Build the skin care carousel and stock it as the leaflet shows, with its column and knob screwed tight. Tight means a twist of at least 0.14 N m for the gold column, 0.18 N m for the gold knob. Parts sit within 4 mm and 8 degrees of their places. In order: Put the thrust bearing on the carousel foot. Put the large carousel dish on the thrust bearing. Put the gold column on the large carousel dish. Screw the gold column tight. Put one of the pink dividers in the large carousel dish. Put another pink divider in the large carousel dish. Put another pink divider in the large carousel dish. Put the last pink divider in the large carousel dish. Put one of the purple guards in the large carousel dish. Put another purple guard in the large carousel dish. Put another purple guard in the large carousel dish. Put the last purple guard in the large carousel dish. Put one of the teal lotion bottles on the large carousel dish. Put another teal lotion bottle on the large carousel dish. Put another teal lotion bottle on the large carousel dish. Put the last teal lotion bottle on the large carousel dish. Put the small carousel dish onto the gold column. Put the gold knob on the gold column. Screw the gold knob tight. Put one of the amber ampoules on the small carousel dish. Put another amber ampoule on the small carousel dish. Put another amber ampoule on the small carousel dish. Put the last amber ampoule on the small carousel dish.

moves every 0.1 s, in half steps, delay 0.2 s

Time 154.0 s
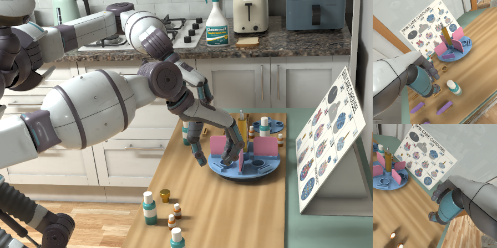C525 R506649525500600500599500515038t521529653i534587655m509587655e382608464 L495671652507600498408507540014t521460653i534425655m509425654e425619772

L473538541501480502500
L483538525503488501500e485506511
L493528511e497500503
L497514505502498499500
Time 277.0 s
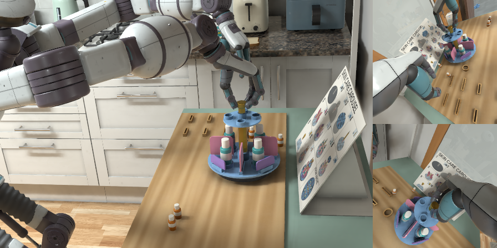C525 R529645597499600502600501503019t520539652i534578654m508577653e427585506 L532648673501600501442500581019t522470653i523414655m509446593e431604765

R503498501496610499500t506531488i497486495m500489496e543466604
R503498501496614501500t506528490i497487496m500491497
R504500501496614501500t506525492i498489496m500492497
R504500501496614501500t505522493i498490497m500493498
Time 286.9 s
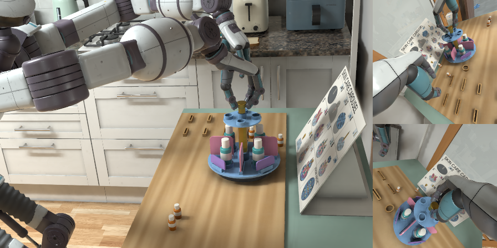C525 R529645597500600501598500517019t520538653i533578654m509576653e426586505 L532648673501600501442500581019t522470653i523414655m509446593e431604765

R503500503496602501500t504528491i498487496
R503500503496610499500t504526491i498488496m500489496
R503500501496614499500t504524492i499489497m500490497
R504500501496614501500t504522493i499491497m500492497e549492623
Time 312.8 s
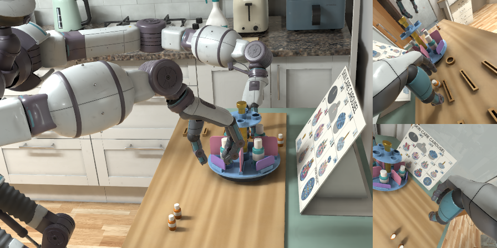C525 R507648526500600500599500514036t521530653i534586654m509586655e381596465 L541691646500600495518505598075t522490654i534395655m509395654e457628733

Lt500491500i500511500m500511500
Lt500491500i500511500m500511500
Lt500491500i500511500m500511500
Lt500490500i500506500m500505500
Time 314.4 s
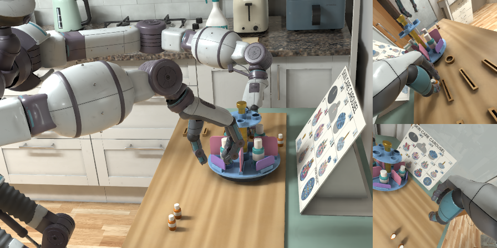C525 R507648526500600500599500514036t521530653i534586654m509586655e381596465 L541692646500600495518505598012t522460654i534428656m509427655e456629733

Lt501490497i499503498m500503498
L500498500t501489497i499505498m500504498
L500486500
L500474500i499506498m499505498e501482502
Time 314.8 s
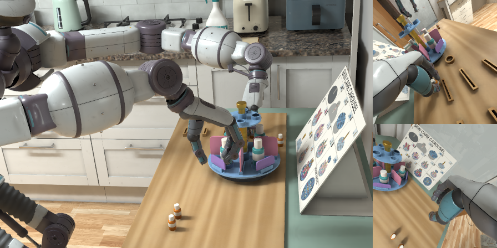C525 R507648526500600500599500514036t521530653i534586654m509586655e381596465 L541692646500600495518505598010t522459653i534429655m509427654e456629733

L500472500
L500478500
L500488500
hold
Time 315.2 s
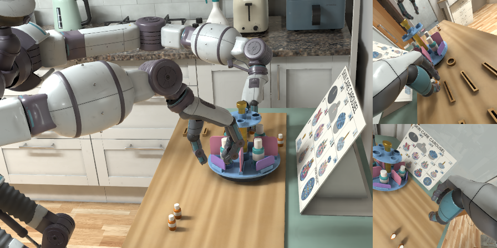C525 R507648525500600500599500514036t521530653i534586654m509586655e381596465 L541687646500600495518504598009t522459653i534430655m509428654e457627733

hold
L499476498
L499448496
L499422485e504462494
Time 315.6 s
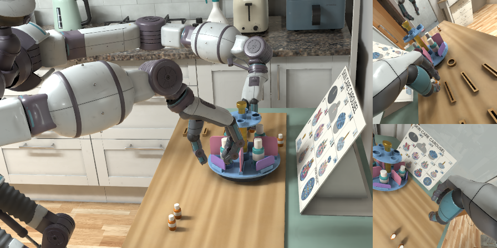C525 R507648526500600500599500514036t521530653i534586654m509586655e381596465 L541686646500600495518505598009t522459653i534430655m508428654e456626733

L497412473e506456487
R500500500 L497404459e508454480
L496408449e510456473
L497414435e514460461
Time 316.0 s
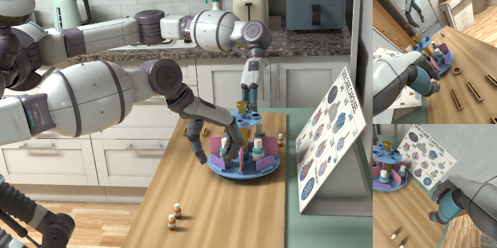C525 R507648526500600500599500514036t521530653i534586654m509586655e381596465 L541672643500600495518505598009t522459653i534430655m508428654e457620732

L497418427498500501500e518462454
L495426422e517462450
L495432415
L495438409499500498500
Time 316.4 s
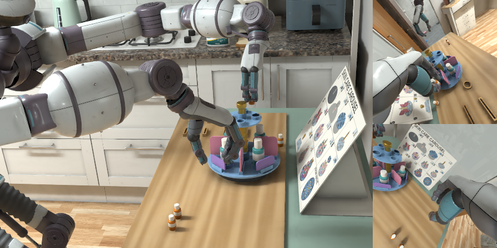C525 R507648526500600500599500514036t521530653i534586654m509586655e381596465 L540652629500600495518505598009t522459653i534430655m508428654e460611725

L494452407499500498500e517476437
L495466409e516478435
L495484415e511488444
L496502432497500499500e509496457
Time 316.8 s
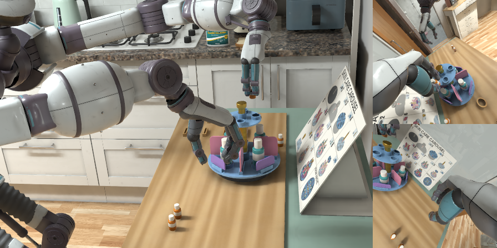C525 R507648526500600500599500514036t521530653i534586654m509586655e381596465 L539640610501600495518505598009t522459653i534430655m508428654e464605712

L497526453
L500532475
L499532490
L500520500
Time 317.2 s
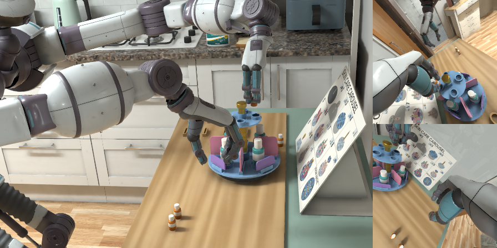C525 R507648525500600500599500514036t521530653i534586654m509586655e381596465 L538642597501600494518505598009t522459653i534430655m508428654e467604702

hold
hold
hold
hold
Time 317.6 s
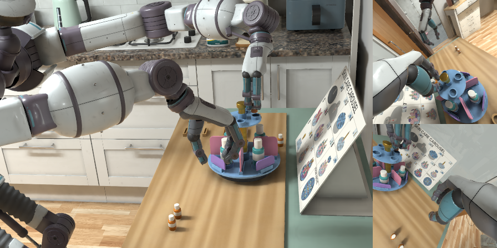C525 R507648526500600500599500514036t521530653i534586654m509586655e381596465 L538645596501600494518506598009t522459653i534430655m508428654e467606702

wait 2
L504504499
L506506500499500498500
L506508500
L504508501
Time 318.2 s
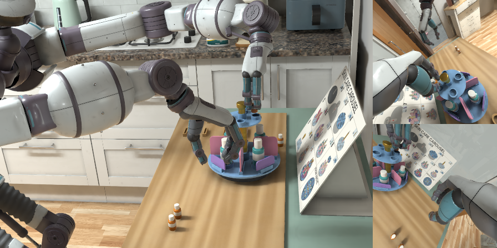C525 R507648526500600500599500514036t521530653i534586654m509586655e381596465 L538645596501600494518506598009t522459653i534430655m508428654e467606701

L502510499
L502510499
L500508500
L500508500
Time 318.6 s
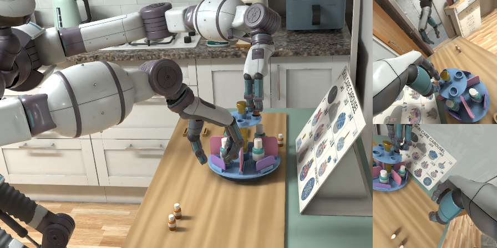C525 R507648526500600500599500514036t521530653i534586654m509586655e381596465 L540647596502600494518506598009t522459653i534430655m508428654e467608701

L500508500
L500510500
L500510500
L500510500
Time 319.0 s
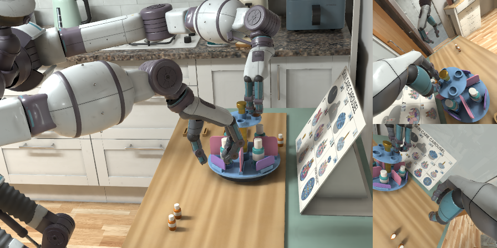C525 R507648526500600500599500514036t521530653i534586654m509586655e381596465 L540648596502600494518506598009t522459653i534430655m508428654e467609701

hold
hold
Ri500501500m500498499 Lt500492498i499505499m500503499
Rt500504500i500497500m500494499 Lt500497499i499502499m500501499
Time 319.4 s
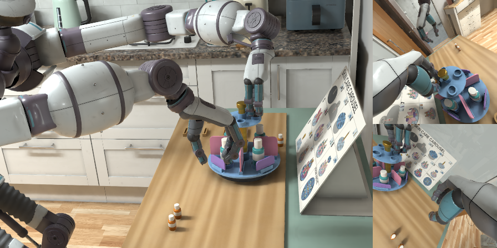C525 R507648526500600500599500514036t521530653i534586654m509586655e381596465 L540650596502600494518506598009t522459653i534430655m508428654e468610701

Lt500501500i500499500m500499500
Rt500504500m500496500
Rt500503500i500497500 Lt500501500i500499500m500499500
Ri500497500 Lt500501500i500499500m500499500
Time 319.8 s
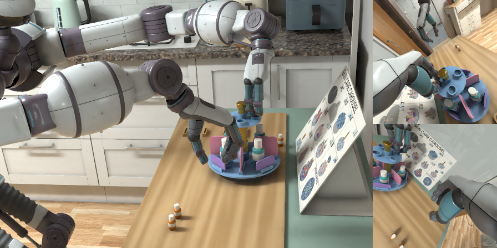C525 R507648526500600500599500514030t521533653i534584654m509581654e381596465 L540650596502600494518506598011t522459653i534429655m508427654e468609701

Ri500501500m500499500 Lt500502500i500498500m500498500
Rt501511497i499496499m500494498 Lt500505500i500493500m500494500
Rt500501500i500499500m500501500 Lt500504500i499491499
Rt500504499m500498499 Lt500502500i499494500
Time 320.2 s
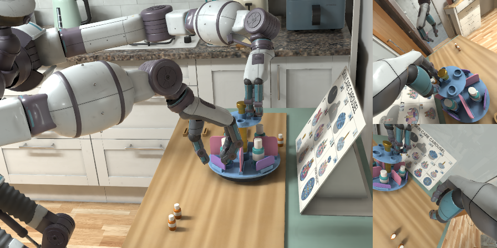C525 R507648526500600500599500514026t521535653i534582654m509580654e381596465 L540651596502600494518506598014t522461653i534427655m508425654e468610701

Rt499494502i501503501m500503501 Li500498500
R489500506t500497501i500501501 L500480500e501482496
R474500511499498498500t500497501i500499500m500502501 L500454500i500501500e498468494
R453518518501496496500i500498500 L497436511500496500500
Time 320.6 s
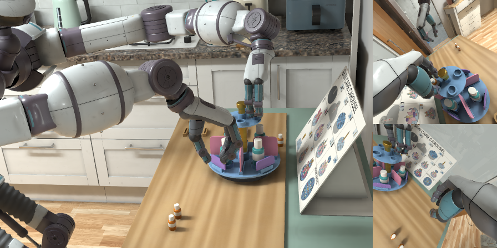C525 R507648526500600500599500514020t522539652i534581654m509578653e381596465 L540651596502600494518506598024t521464653i534419655m509420654e468610701

R439542525t500499500 L494436527502492499500
R430568530501496497500 L496444556502484499500
R429578532501496496500 L494452582503476501500e473466583
R434584529501496497500e456536481 L493466604501470504500e465470603
